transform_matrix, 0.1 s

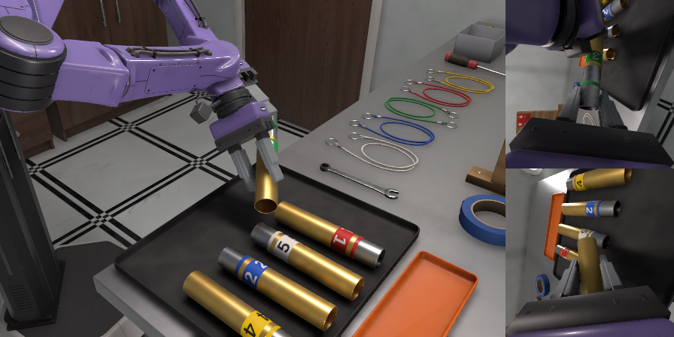R 474 -451 97, 26 -63 -73, -77 32 -55, 38. L 510 -296 127, 43 -82 -37, -26 28 -92, 35. Camera 322 -1074 553, 17 81 -56, 98 -21 0
right matrix: -0.579 -0.774 0.256 0.474 -0.705 0.317 -0.634 -0.451 0.410 -0.548 -0.730 0.097; gripper: 0.038
left matrix: -0.861 -0.264 0.434 0.510 -0.499 0.280 -0.820 -0.296 0.095 -0.923 -0.373 0.127; gripper: 0.035

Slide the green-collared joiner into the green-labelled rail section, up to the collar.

right matrix: -0.579 -0.774 0.257 0.474 -0.705 0.318 -0.634 -0.451 0.409 -0.548 -0.729 0.098; gripper: 0.027
left matrix: -0.862 -0.263 0.434 0.508 -0.499 0.278 -0.821 -0.302 0.095 -0.924 -0.371 0.127; gripper: 0.025
